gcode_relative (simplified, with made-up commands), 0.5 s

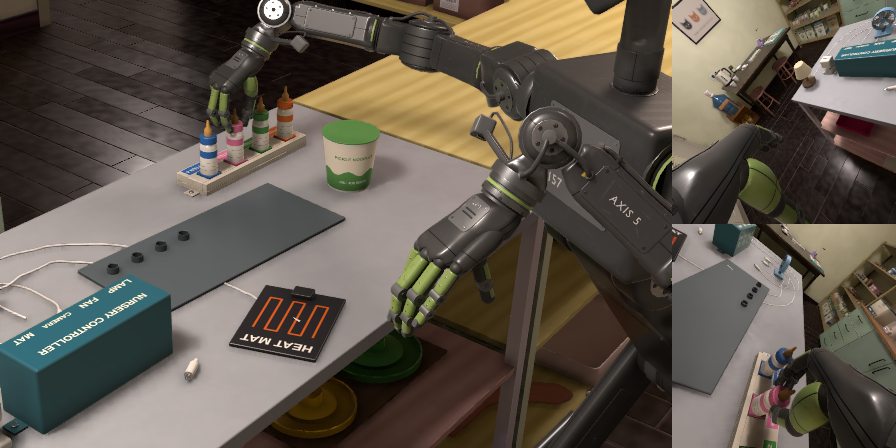R 372 -688 964, 1 0 -100, 97 23 1, 23, tips 15 27 124, 24 64 126, 6 66 125, -10 42 56, -22 41 51. L 482 267 1154, 0 0 -100, -100 0 0, 96, tips 15 12 123, 21 -106 124, 4 -106 125, -13 -107 122, -28 -104 102. Base. Camera 1068 1163 1840, -39 -78 -48, -90 43 4

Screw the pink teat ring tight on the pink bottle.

T1 G91 G1 X0.6 Y-0.3 Z-0.1 A0.3 B0.1 C-15.8 S8.6
